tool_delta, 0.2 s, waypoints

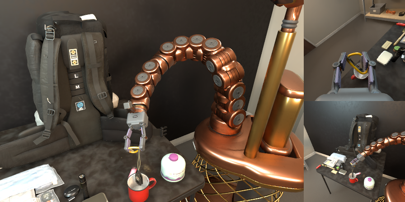R -60 523 592, -6 43 -90, -95 25 18, 44. Camera 1487, 0 49 87, 100 0 0

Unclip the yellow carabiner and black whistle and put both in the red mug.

R467500503499499500490
